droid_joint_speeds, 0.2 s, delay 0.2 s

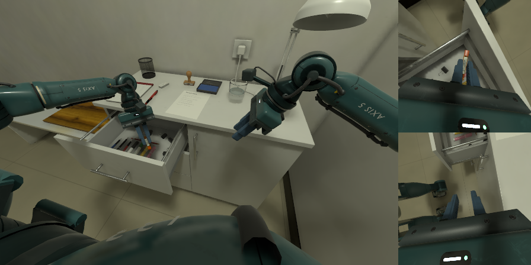R joints 78 29 -66 105 -88 82 -16, 428 2 313, 0 49 -87, 100 0 0, 30. L joints 90 64 -102 91 -66 87 -111, 411 322 194, -30 -31 -90, -72 70 0, 10. Torso joints 231. Camera 108 23 601, 69 20 -70, 28 -96 0

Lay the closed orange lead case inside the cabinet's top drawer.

[0.00, 0.00, 0.00, 0.00, 0.00, 0.00, 0.00, 0.73, -0.49, -0.23, -0.05, -0.38, -0.08, -0.43, -0.28, 1.00, 0.000]
